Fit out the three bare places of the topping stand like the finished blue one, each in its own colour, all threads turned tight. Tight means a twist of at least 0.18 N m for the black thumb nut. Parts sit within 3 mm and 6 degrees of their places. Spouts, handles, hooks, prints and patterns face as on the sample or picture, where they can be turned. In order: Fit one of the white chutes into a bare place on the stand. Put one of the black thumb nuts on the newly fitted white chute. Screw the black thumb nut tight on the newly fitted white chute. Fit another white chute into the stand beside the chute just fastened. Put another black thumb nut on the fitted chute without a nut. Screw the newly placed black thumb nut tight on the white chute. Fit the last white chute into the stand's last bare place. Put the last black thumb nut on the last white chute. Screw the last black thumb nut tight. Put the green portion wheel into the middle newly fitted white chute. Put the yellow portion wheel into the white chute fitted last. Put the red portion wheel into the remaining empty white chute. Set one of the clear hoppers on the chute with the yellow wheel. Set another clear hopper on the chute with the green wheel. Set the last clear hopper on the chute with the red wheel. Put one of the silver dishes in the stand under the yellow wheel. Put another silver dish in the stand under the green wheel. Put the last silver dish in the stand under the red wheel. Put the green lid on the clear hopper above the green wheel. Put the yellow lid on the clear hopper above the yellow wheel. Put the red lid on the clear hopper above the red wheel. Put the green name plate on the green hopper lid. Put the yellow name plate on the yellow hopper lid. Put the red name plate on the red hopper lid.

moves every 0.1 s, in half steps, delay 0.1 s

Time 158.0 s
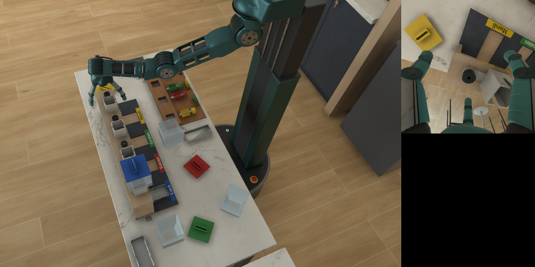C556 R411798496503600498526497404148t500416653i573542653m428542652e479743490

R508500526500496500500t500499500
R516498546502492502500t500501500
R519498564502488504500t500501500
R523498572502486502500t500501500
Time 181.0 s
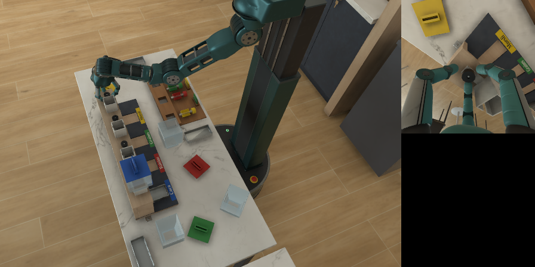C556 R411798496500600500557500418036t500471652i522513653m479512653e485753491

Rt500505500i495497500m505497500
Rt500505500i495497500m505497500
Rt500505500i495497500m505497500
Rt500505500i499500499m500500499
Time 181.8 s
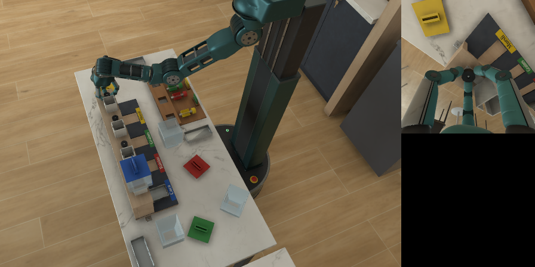C556 R411798496500600500557500418025t500482653i519511653m481511653e485753491

Rt500514492i479488488m522488488
Rt500523486i469482479m532482478
Rt500524486i469482478m532482477
Rt500524486
Rm530483478
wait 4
R498496502
hold
hold
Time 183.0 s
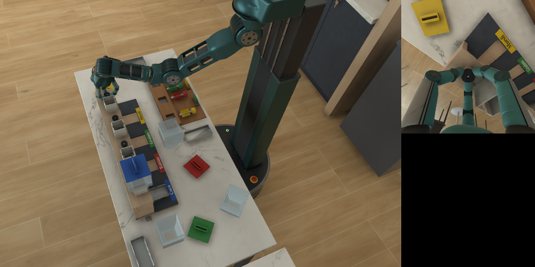C556 R411798496500600500557500418020t500482652i516509651m484509652e485753491

R500496502500514500500
R500496502500528500500
R498496502500536500500
R500496502500540500500
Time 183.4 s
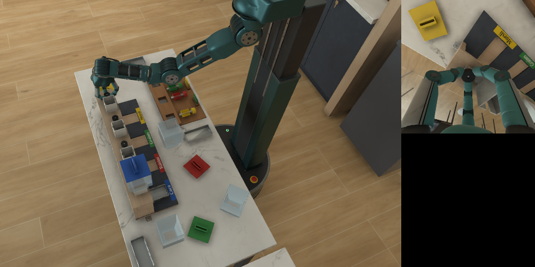C556 R411798496500600500543500410020t500483651i516509651m483510652e483750490

R500496502500540500500
R500496502502536500500
R500496500502530500500
R502496500500522500500
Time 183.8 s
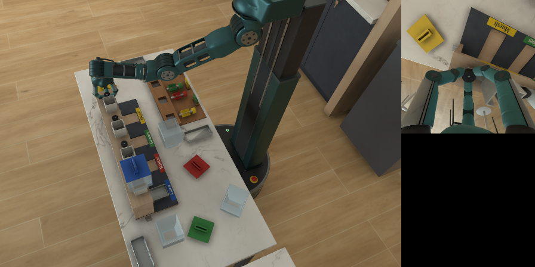C556 R411798496500600500517500402020t500483651i517510652m484509652e479743489

hold
R502496500500504500500
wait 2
Rt500512494i483490491m516491491
Rt500501500i499500500m501500500
Rt500499500i501500500m499500500
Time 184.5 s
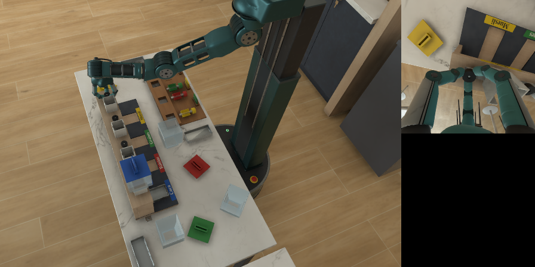C556 R411798496500600500515500401021t500483651i517510652m484509652e479742489

Rt500498500i501500500m499501500
Rt500498499i501501499m499501499
Rt500498499i502501499m499501499
Rt500494500i504502500m496502500
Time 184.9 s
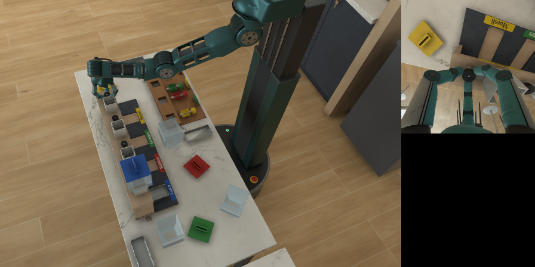C556 R411798496500600500514500401027t500480651i520512652m481511652e479742489

R500500500
Rt500495501
hold
hold
hold
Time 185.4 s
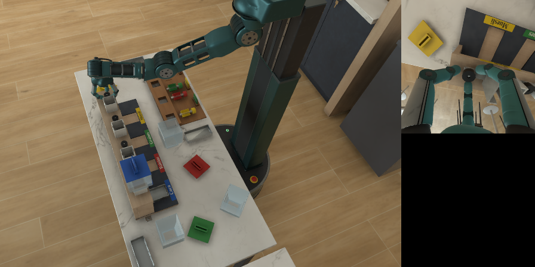C556 R411798496500600500514500401035t500474652i523513652m478513652e479742489

hold
hold
R500502498
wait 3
R500500500500482500500
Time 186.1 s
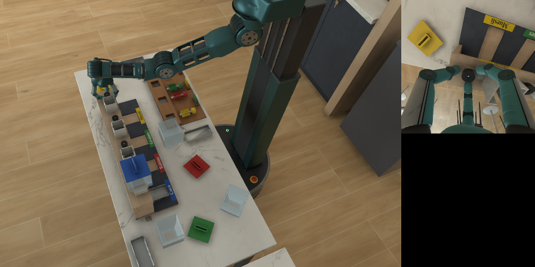C556 R411798496500600500514500401035t500474652i523513652m478513652e479742489

R500500500500460500500
R502500500500446500500
R500500500500440500500
R500500502500450500500
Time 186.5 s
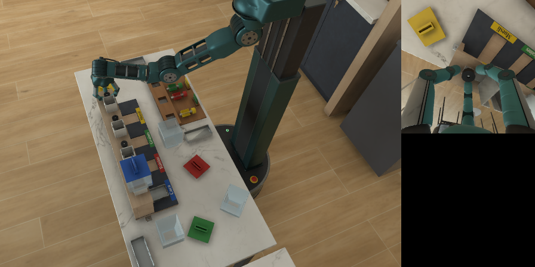C556 R411798496500600500553500415035t500474652i523513652m478513652e484751490

R500500502500466500500
R500500500500482500500
hold
hold
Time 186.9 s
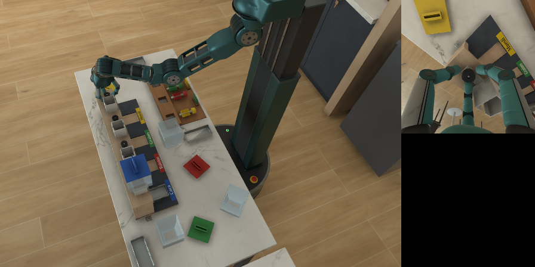C556 R411798496500600501562500422035t500474652i523513652m478513652e486754491

Rt500502500i498499500m502499500
Rt500504500i496498500m504498500
hold
Rt500504500i496498500m504498500
Rt500504500i496498500m504498500
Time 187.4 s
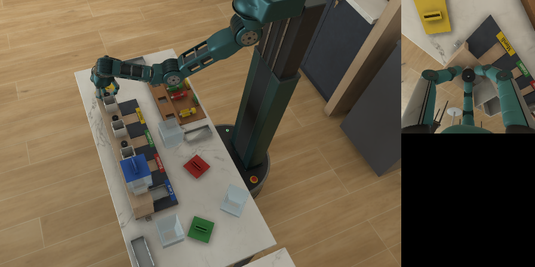C556 R411798496500600501562500421027t500478652i519511652m481511652e486754491

Rt500504500i496498500m504498500
Rt500504500i499500500m501500500
Rt500508496i488493494m512493494
Rt500517491i476486485m524486485
Rt500525485i468481476m532482476
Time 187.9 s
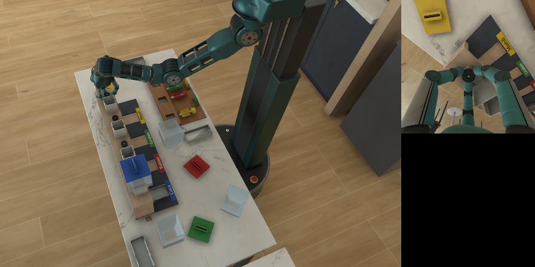C556 R411798496500600501562500421021t500482652i517510652m483510652e486754491

Rt500524486i469482477
Rt500523487i470483478
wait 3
R500498500500516500500
R500498500500532500500
R500498498500542500500
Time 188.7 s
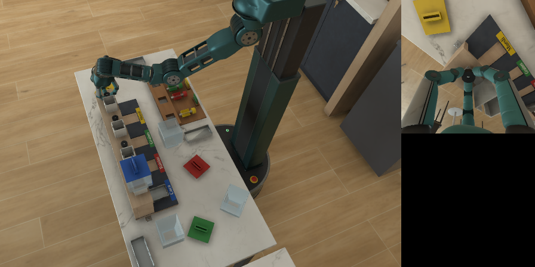C556 R411798496500600500556500417020t500483651i516509652m484510652e484752491

R500498498500546502500
R500498498500544500500
R500498498500540500500
R500498498500532500500
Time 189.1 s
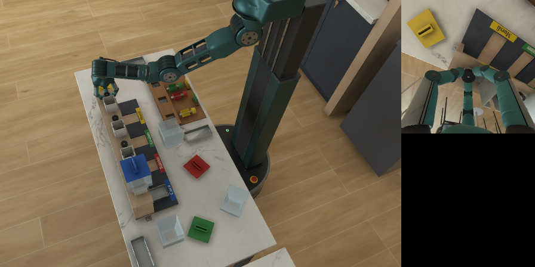C556 R411798496500600500525500403020t500483651i516509652m483510652e480745489

R500498500500524500500
R498498500500514500500
hold
hold
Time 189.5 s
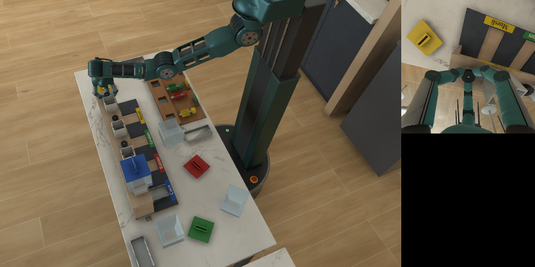C556 R411798496500600500516500401020t500483651i516509652m483510652e479742489

Rt500517491i476487485m525486484
Rt500506497i491495496m509495496
Rt500499500i501500500m499500500
Rt500499500
Rt500498500i501501500m499501500
R500500498t500498500i501501500m499501500
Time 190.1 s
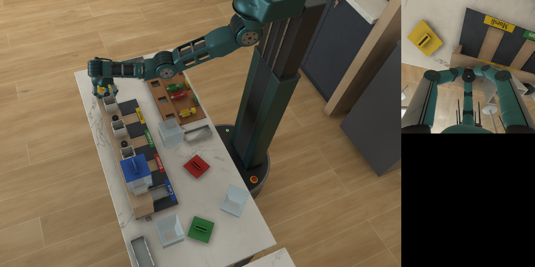C556 R411798496500600500515500401025t500481651i519511653m481511653e479742489

Rt500495500i503502499m496502500
Rt500495500i504502499
Rt500496501
Rt500497501i502501501
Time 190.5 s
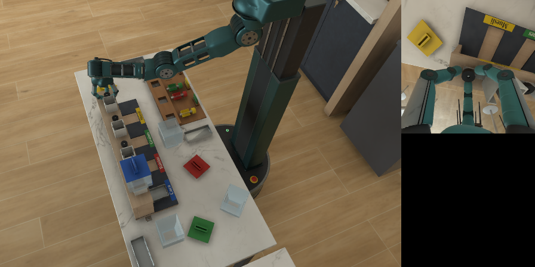C556 R411798496500600500515500401034t500475652i522513652m478513653e479742489

hold
hold
R500482500t500494500i505503500m495503500
R500464500t500494500
R506454504498496500500m495503500
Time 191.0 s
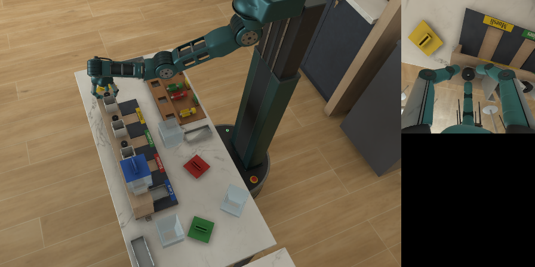C556 R411795496500600500515500401043t500470652i526515653m475515653e479742489

R516458510498488500500t500498500
R536480524496482498500
R556506539496478498500
R574528551494474498500
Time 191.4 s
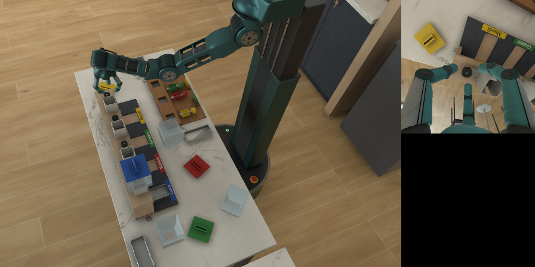C556 R420791502501600497529497404048t500468652i528516653m472516653e484752493

R583538555492470498500
R585542557492468498500
R585544555494468498500
R585546555494468500500
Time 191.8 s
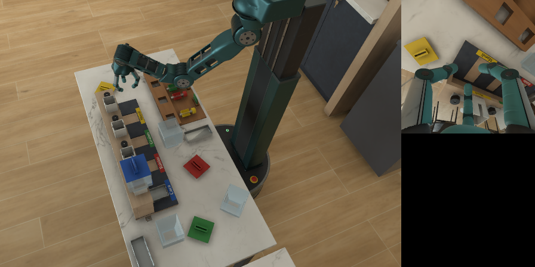C556 R436799512503600493547492412048t500468652i528516653m472516653e501770501

R585546555492468500500
R585546557492468500500
R583544557492468500500
R579542553492470500500
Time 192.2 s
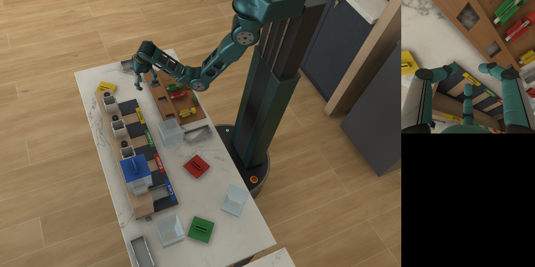C556 R456810525505599487569487429048t500468652i528516653m472516653e520781508

R574540549492472500500
R560532539494478502500
R542522526496484502500
R520510512
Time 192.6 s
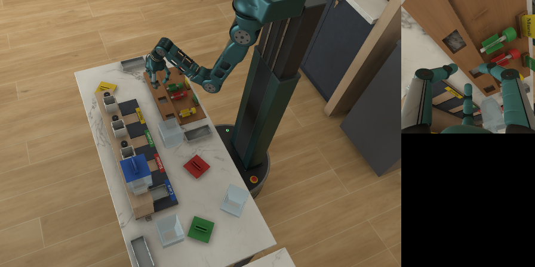C556 R468816533506598484579485440048t500468652i528516653m472516653e533785509

R506504504
hold
hold
B499500500
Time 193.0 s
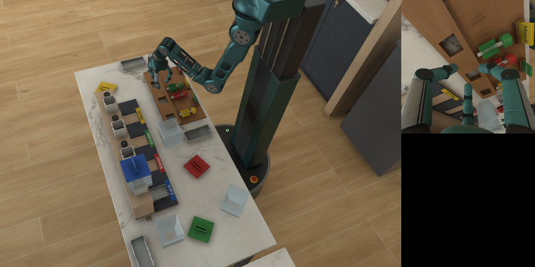C556 R468816533506598484579485440048t500468652i528516653m472516653e533785509

B491500500
B476500500
B460500500
B450500500
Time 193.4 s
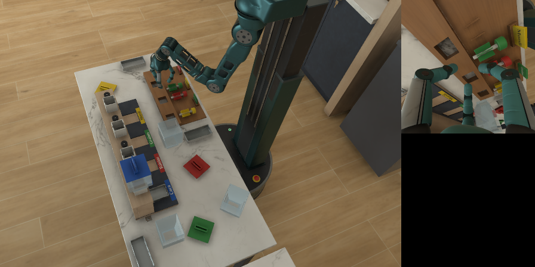C556 R478816537507598484579485440048t500468652i528516653m472516653e542785513

B447500500
B453500500
B464500500
B481500500
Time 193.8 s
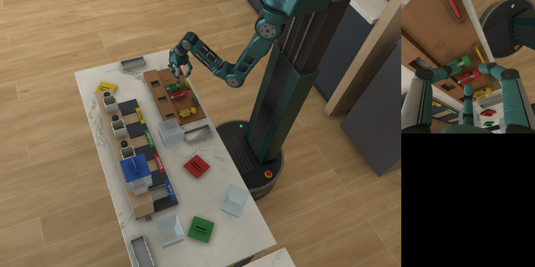C556 R496815544506598484579485440048t500468652i528516653m472516653e560785520

hold
hold
hold
hold
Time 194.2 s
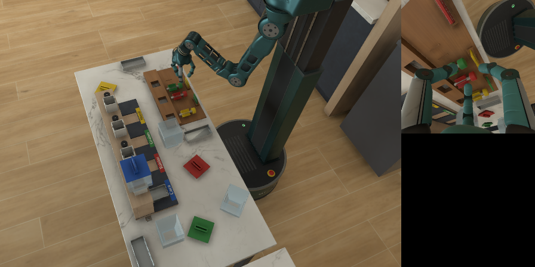C556 R495816544507598484579485440048t500468652i528516653m472516653e561785521

hold
R504506500
R502514500
R502512500
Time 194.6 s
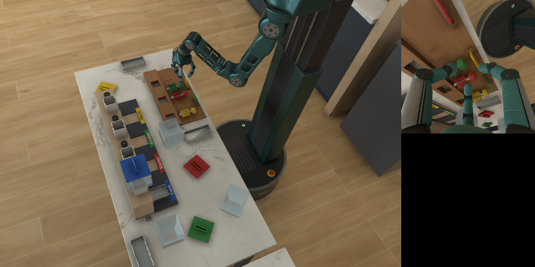C556 R496817544506598484579485440048t500468652i528516653m472516653e562786521

R500504500
hold
hold
hold
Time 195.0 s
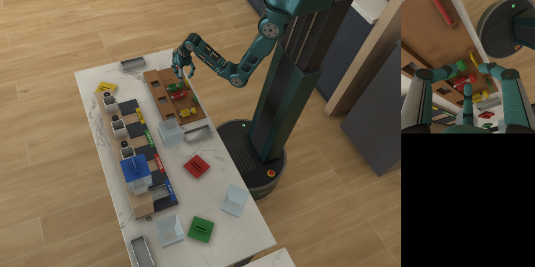C556 R496818544506598484579485440048t500468652i528516653m472516653e562786520

Rt500499500i511506500
Ri513507501
Ri513507500
Ri512507500
hold
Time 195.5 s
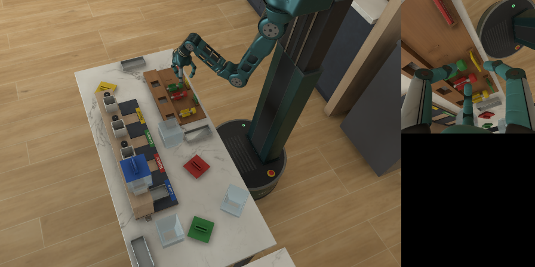C556 R496818544506598484579485440059t500467652i542524653m472516653e562786521

hold
hold
hold
hold
R498520498
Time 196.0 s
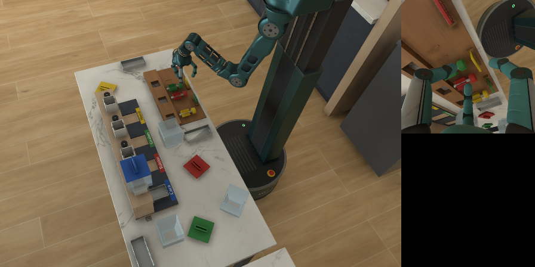C556 R496818544506598484579485440063t500467652i547527653m472516653e562786521

R496540496500502500500
R498548496
R498544498
R500536498
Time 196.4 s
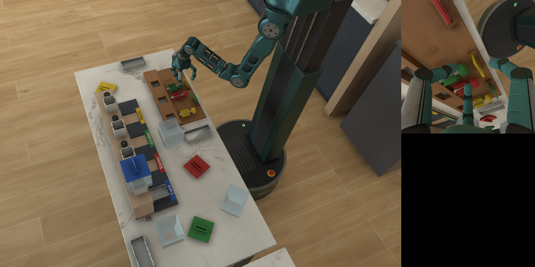C556 R496825544506598484578485439063t500467652i547527653m472516653e565786519

R500526500
R500514500
hold
hold
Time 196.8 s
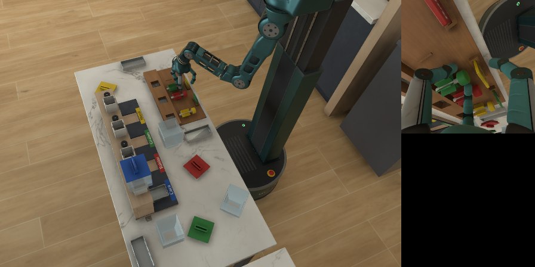C556 R496830544506598484578485439063t500467652i547527653m472516653e566786519

hold
Rt500509500m509495500
hold
Rt500508500m508495500
hold
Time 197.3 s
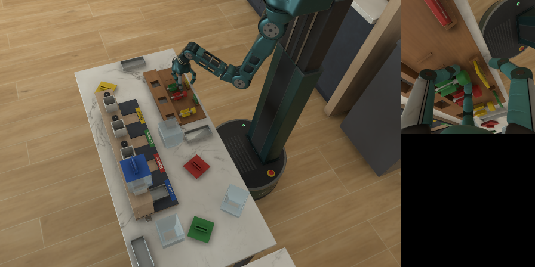C556 R496830543506598484578485439053t500475653i547527653m479512653e566786519

Rt500504500m505497499
Rt500505499m507496498
Rt500506499m509495497
Rt500507497m511494495
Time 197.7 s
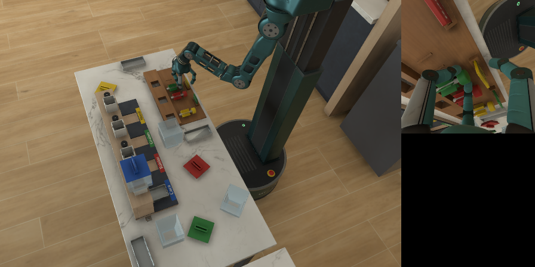C556 R496830543506598484578485439051t500475653i547527653m480512653e566786519

Rt500508496m512493494
Rt500509495
hold
hold
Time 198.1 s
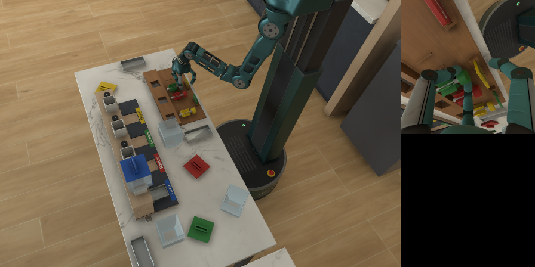C556 R496830543506598484578485439051t500476652i547527653m481511653e566786519

R500482500
R498464498
R490448486
R482440468
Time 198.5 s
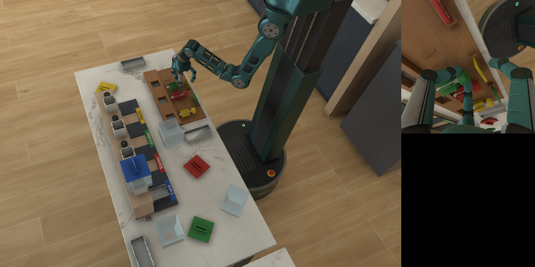C556 R494822541506599484578485439051t500476652i547527653m481511653e564786519

R469440446
R459444430
R453450420
R451456416500500500500
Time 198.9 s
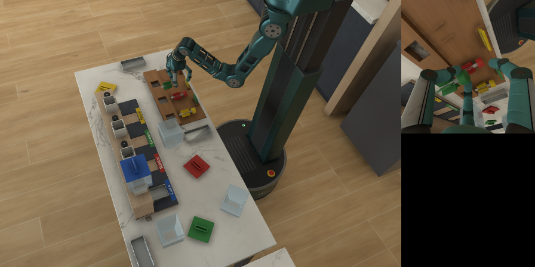C556 R486810526506599484578486439051t500476652i547527653m481511653e554784517

R451458416
R451458416
R451458416
R453458416
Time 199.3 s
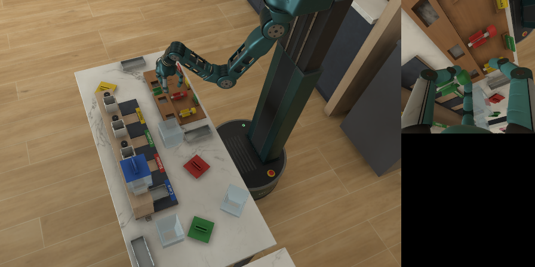C556 R476803510506599485578486439051t500476652i547527653m481511653e542779511

R451456416
R451458416
R451458416
R451458416500500502500
